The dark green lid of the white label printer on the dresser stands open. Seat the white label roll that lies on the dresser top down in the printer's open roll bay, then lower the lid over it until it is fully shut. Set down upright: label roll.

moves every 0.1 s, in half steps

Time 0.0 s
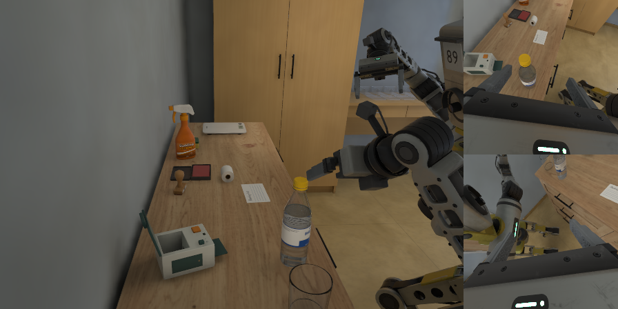C523 R611550500482567428414525544110e678555555 L553571400475560576597511523110e604594334

L500500500500500500466
L484490520500498500500
L459472552503492499500
L442462574503488499500
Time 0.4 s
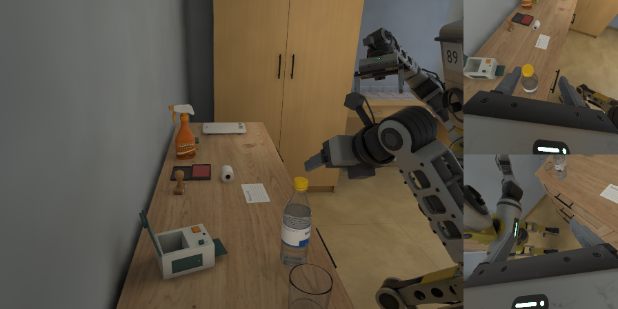C523 R611550500482567428414524544110e678555555 L547567408473560575596510526076e599591335

L440460580503488499500
L442462581503486499500
L445462584503484499500e391482561
L449464586501480498500
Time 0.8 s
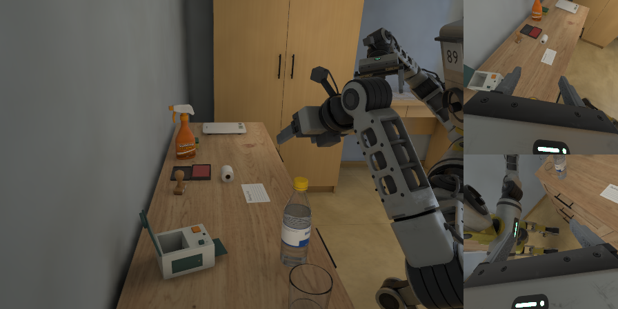C523 R611550500482567428413524544110e678555555 L534559425465559573593509537076e577584345

L452466588501478498500
L455470590501476498500
L458472593499474497500
L467478594497470498500
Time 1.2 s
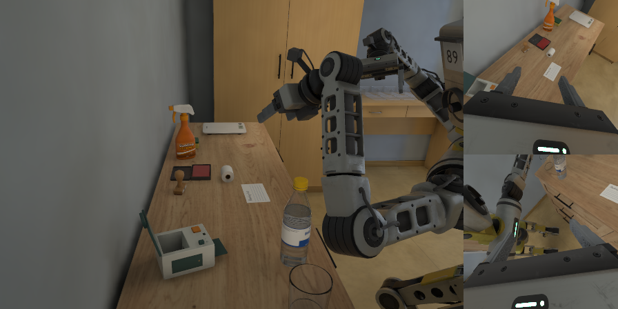C523 R611550500482567428414524544110e678555555 L525552445454561565584507553076e553582370

L476484595496466499500e458462604
L484492591496464499500e477454583
L491500584496464499500e489448573
L497508575494464501500e496452563
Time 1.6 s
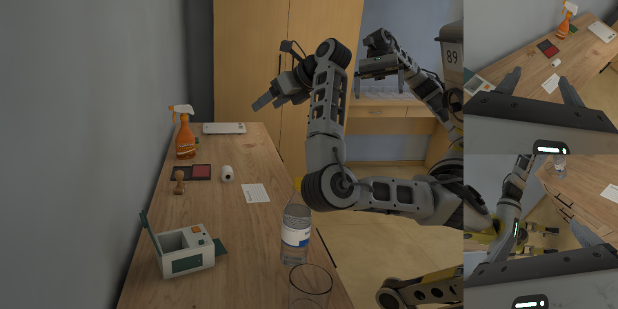C523 R611550500483567428414525544110e678555555 L521551464439564548567509574076e547573390

L503516570494464501500e503450560
L509524564496464499500e507450561
L513530562496464499500e511452561
L514538561494464501500e515454563
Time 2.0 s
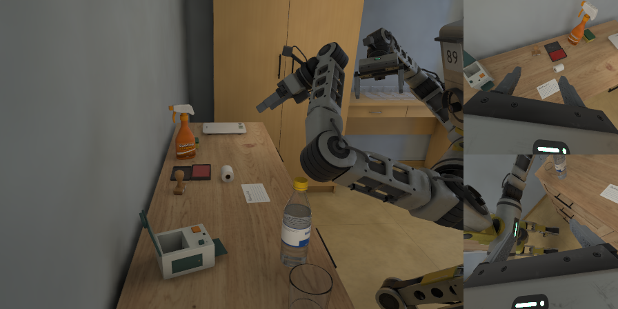C523 R611550500483567428413525544110e678555555 L523557479429565526544512589076e548562404

L513544560494464501500e519458568
L511554558496464499500e523462569
L511562558497464501500e528464572
L505570559499466502500e531470575
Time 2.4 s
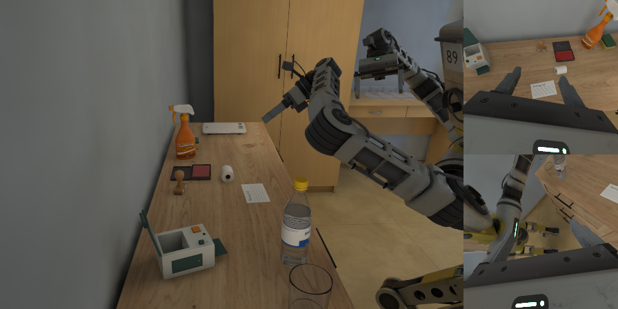C523 R611550500483567428413525544110e678555555 L526569492424565504518516597076e553553419

L499576562501468503500e535478580
L488580560503470502500e533492579
L479580559506474502500e523518576
L469582556508480503500e512540571
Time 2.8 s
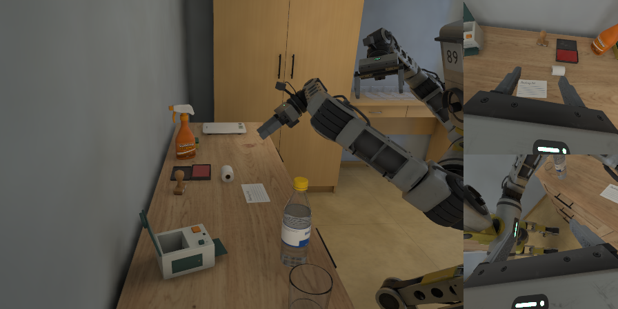C523 R611550500482567428413524544110e678555555 L522587505424564489496513599076e559552437

L459580557508484503500
L451576554509488501500
L447574553512492501500
L441570551513494502500
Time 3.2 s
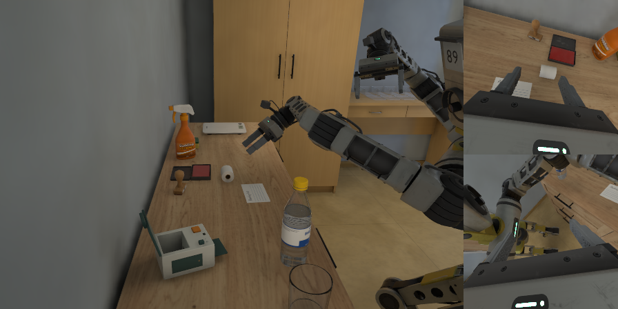C523 R611550500482567428414524544110e678555555 L511603516424564486487506599076e562564451

L437564549514498500500
L453544533510500500500
L478520514
hold
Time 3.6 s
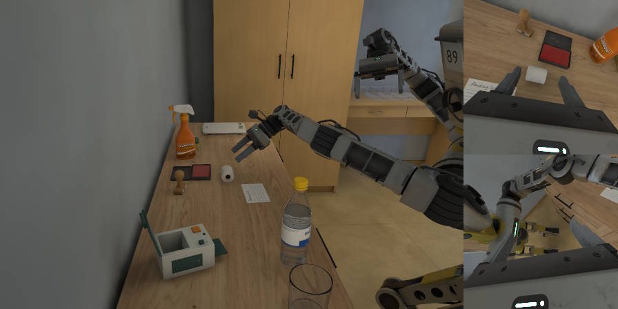C523 R611550500482567428413524544110e678555555 L503611522424564489485500599076e566574459

hold
L498502499
L488514497501502496500
L478528493500502493500
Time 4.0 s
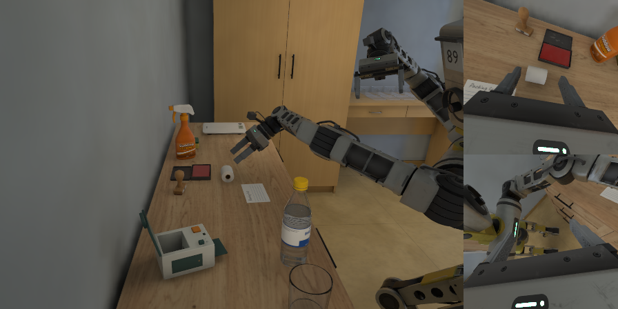C523 R611550500482567428413524544110e678555555 L502613522425566490487500599076e565574459

L474534492501502491500
L474536492502502489500
L474534492502502489500
L477530491500502493500
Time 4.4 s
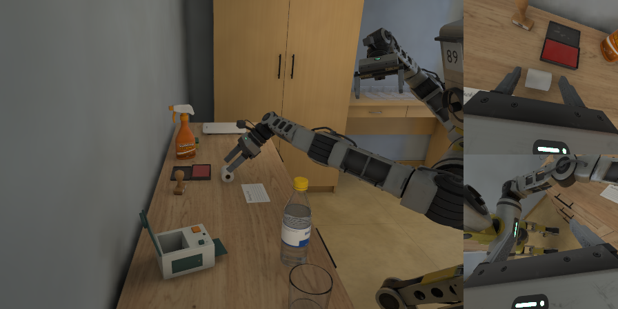C523 R611550500482567428413525544110e678555555 L496620520430571491488500599076e564579459

L488516497501502496500
L497506501
hold
hold
L500500500500500500470
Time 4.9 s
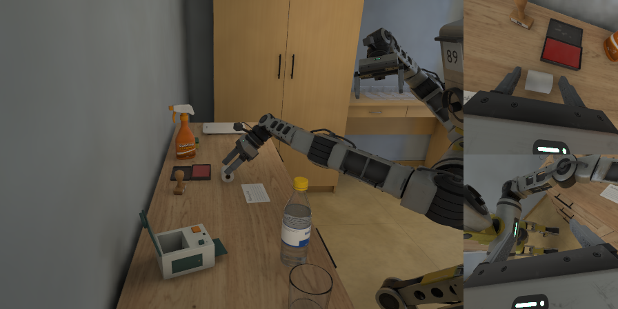C523 R611550500482567428413525544110e678555555 L495622520431572492489500599076e564580459

hold
hold
hold
L499486494
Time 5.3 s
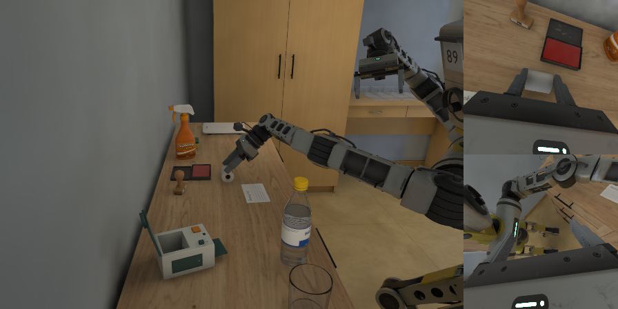C523 R611550500482567428413525544110e678555555 L495622520431572492489500599051e564580459

L496460485500498500493
L494432474501496498504
L492414466499494497500
L489408459501494496500
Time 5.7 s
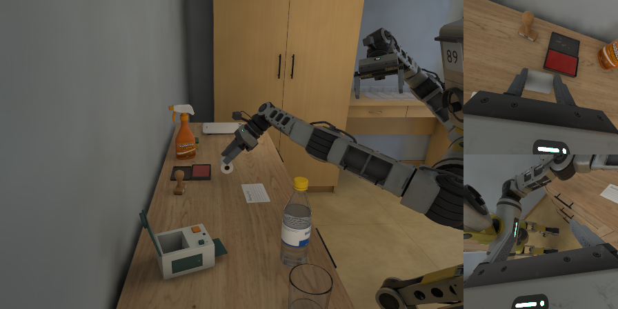C523 R611550500483567428413525544110e678555555 L494609514432573491486500599051e562573455

L487410452501494496500
L485418441501494496500
L481432429501494498500
L477448417501494498500
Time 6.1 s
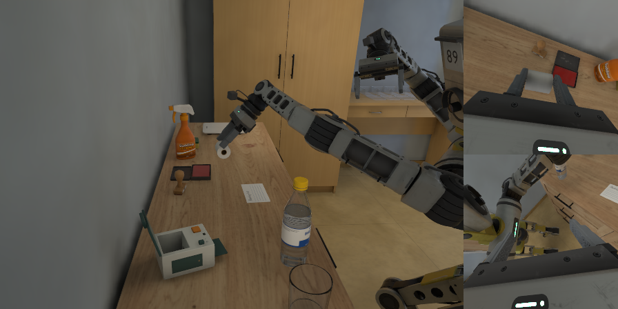C523 R611550500482567428413525544110e678555555 L491591502435575488482499598051e558563444

L474464407501494496500
L475478403501492496500
L473490401501492496500
L472498399501494496500
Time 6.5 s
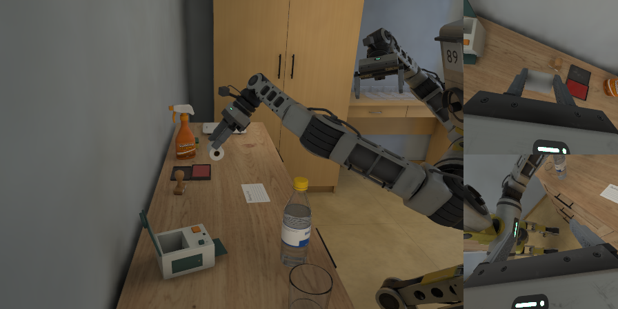C523 R611550500482567428413525544110e678555555 L485585481437577486477499597051e551559426

L472502399501494496500
L472504399501494496500
L473506401501494496500
L474508400499492497500
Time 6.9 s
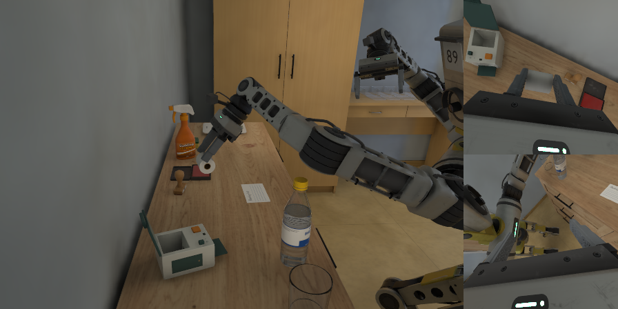C523 R611550500483567428413525544110e678555555 L479586459441579484473499596051e548561408

L476510401499492497500
L476516401501494496500
L478522400502494497500
L480526402501494498500
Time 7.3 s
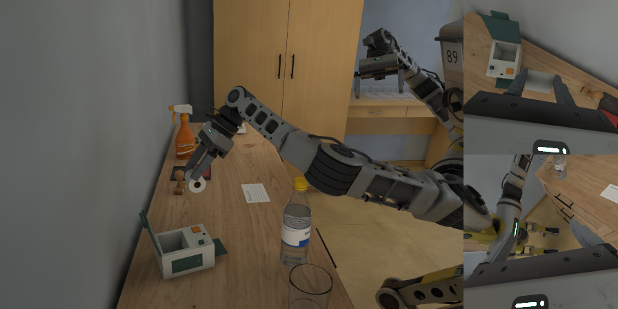C523 R611550500483567428413525544110e678555555 L474590437443580481468499595051e548565392

L481530404499494497500
L481536404501492496500
L483540404501492496500
L485536415499494497500
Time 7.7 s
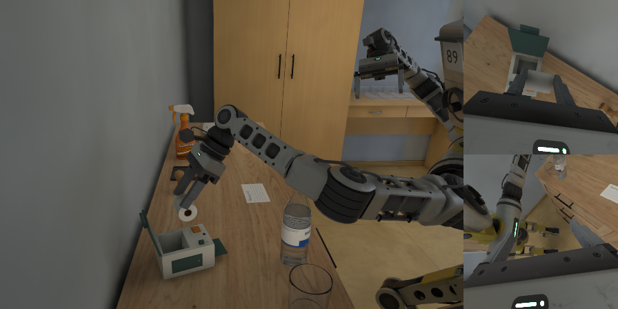C523 R611550500482567428413525544110e678555555 L470597415447582479463499593051e551571379

L489528432499496497500
L493518454
L496508481
hold
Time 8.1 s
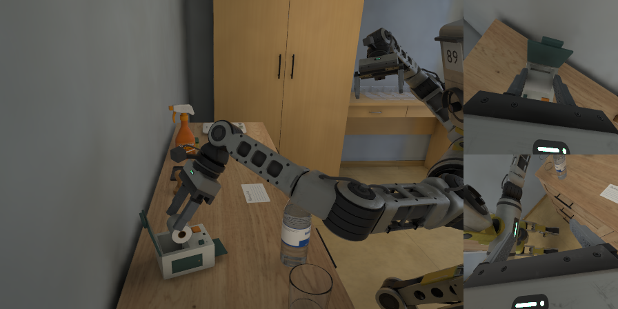C523 R611550500482567428413525544110e678555555 L469602405448583478461500592051e552575374

hold
hold
L486512500
L473526501
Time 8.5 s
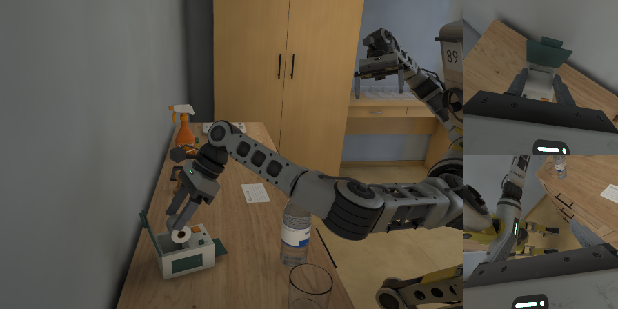C523 R611550500482567428413524544110e678555555 L467603405448582478461500592051e552575375

L479536503
L493540500
L500540500
L500536500
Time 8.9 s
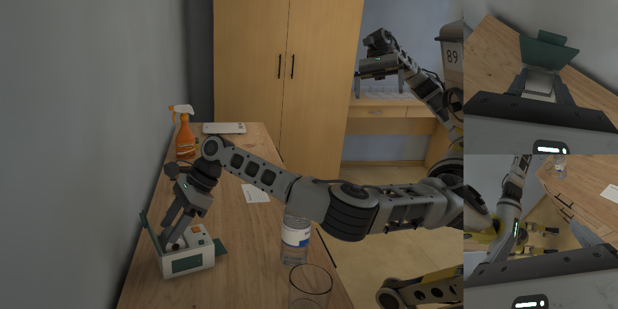C523 R611550500482567428413524544110e678555555 L465611405448582478461500592051e551577375

L500522500
hold
hold
hold
hold
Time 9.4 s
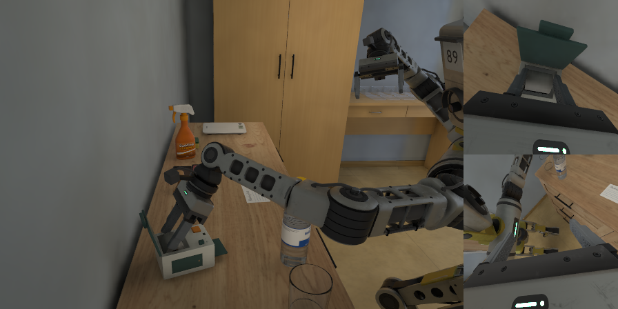C523 R611550500482567428413525544110e678555555 L465614405448583478461500592051e551578375

L500498500500500500510
L500498500500500500509
hold
hold
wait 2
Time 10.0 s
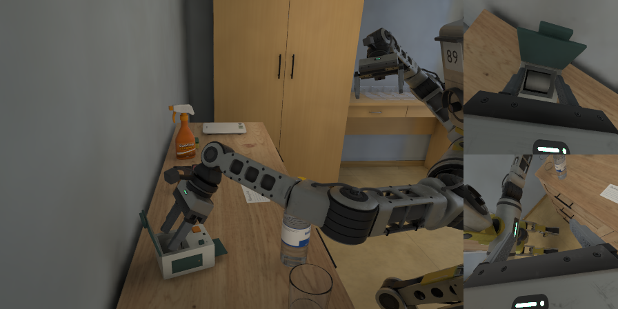C523 R611550500483567428413525544110e678555555 L465614405448583478461500592060e551578375

L503476502
L503450502
L494430498e500472514
L481426492e496466527
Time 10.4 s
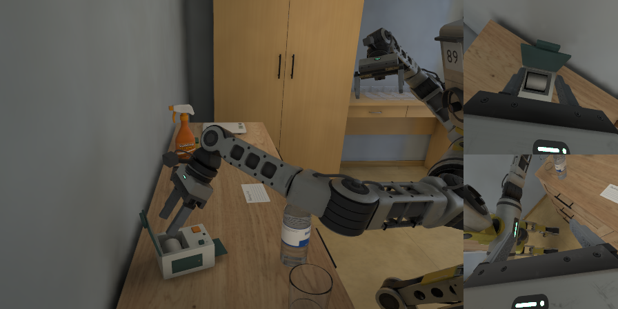C523 R611550500483567428413525544110e678555555 L464602405448583478461500592060e551574377

L469432486499500502500e492468536
L456448482
L452472482
L458496483
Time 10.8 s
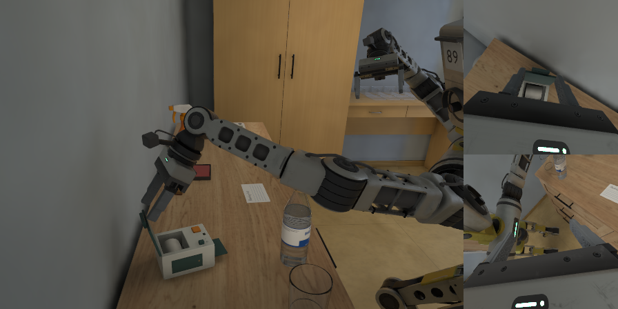C523 R611550500482567428413524544110e678555555 L455593401448582478461500592060e549568387

L470514487
L484520491
L493516495
hold
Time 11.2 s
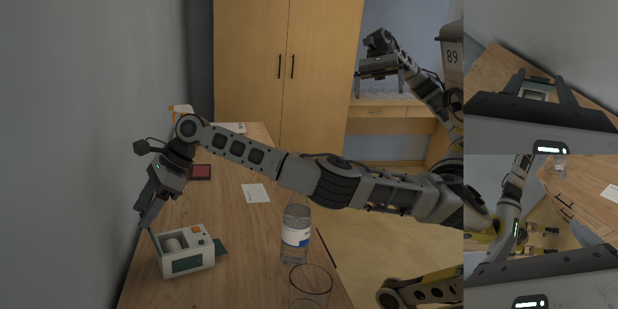C523 R611550500482567428413524544110e678555555 L452597400447582478461500592060e547569391

hold
hold
L500500500500500500478
hold
hold
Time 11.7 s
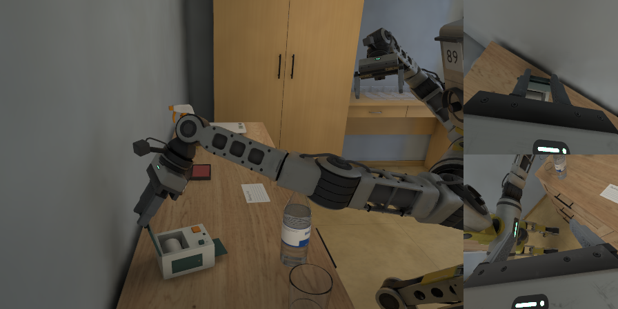C523 R611550500482567428413525544110e678555555 L452597400447582478461500592039e547570390

hold
L506498502
L517494507
L528492512501500498500
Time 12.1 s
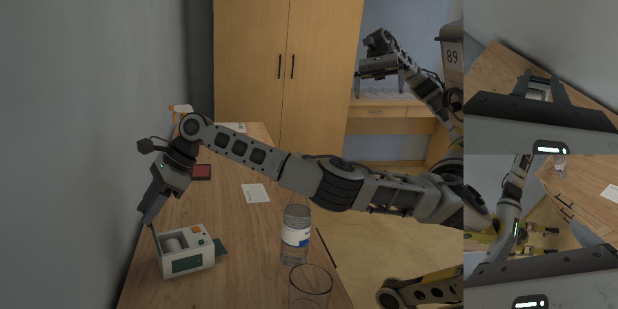C523 R611550500483567428413525544110e678555555 L454596401447582478461500592040e548570388

L538494516
L547500520
L551508521501500498500
L550518519502500497500
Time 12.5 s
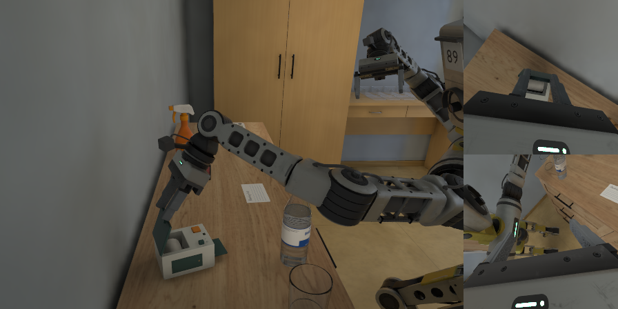C523 R611550500483567428413525544110e678555555 L464597405448583478461500592040e550571380

L547526520
L542534517501500496500
L536540515
L528542512
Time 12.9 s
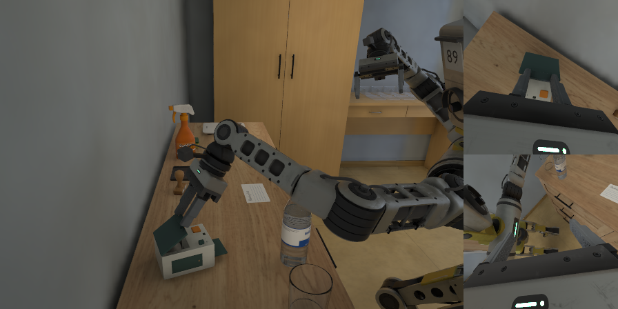C523 R611550500483567428413525544110e678555555 L473604409449583478461500592040e552575374

L520542509502500497500
L514540507
L508532503
L502520501
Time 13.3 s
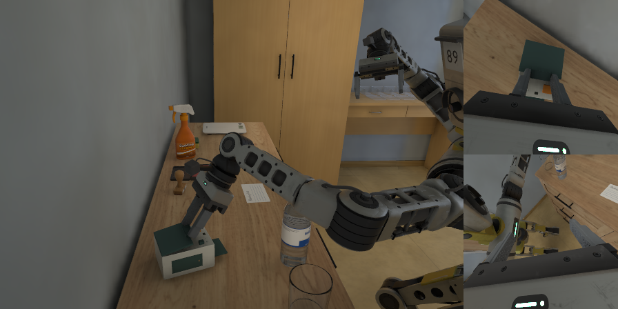C523 R611550500482567428413525544110e678555555 L476611410450584479461500592040e553577371

L500510500
hold
hold
hold
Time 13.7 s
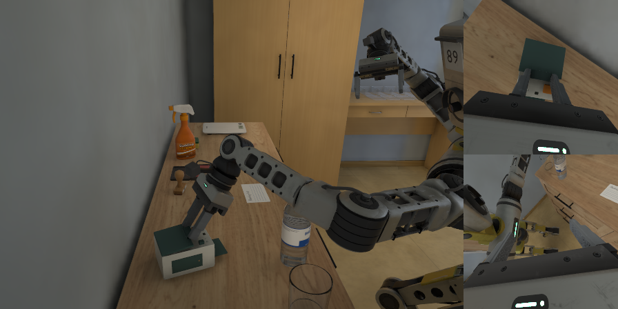C523 R611550500482567428413524544110e678555555 L476612410450584479461500592040e553578371

L498500499500500500514
hold
hold
hold
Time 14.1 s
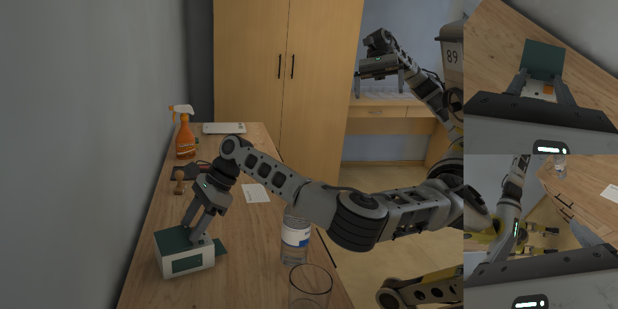C523 R611550500482567428413525544110e678555555 L476612410450584479461500592054e553578371

L497494501
L492488497
L486488495
L481496492
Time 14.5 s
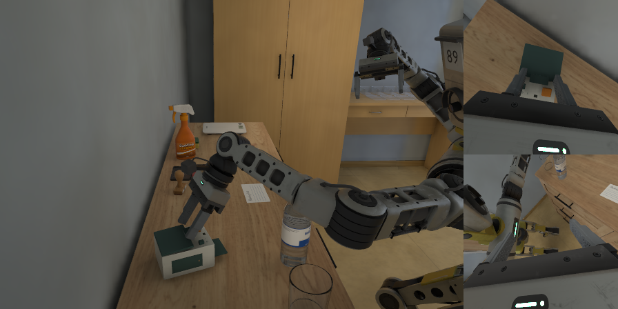C523 R611550500482567428413524544110e678555555 L474610409450584479461500592054e553577372

L485508494
L492520497
L498524499
L501526498
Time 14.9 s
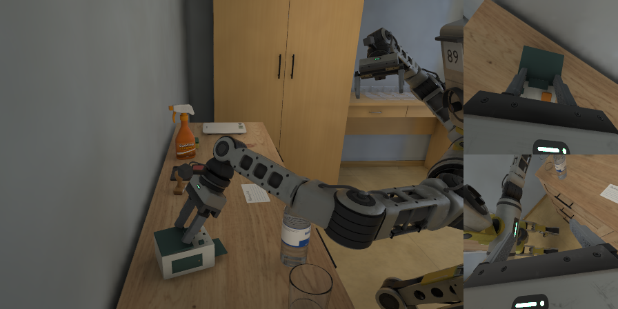C523 R612550500482567428413524544110e678555555 L472613408450584479461500592054e553578372

L501528498
L499524497
L499524497501498496500
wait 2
L499508497501498496522
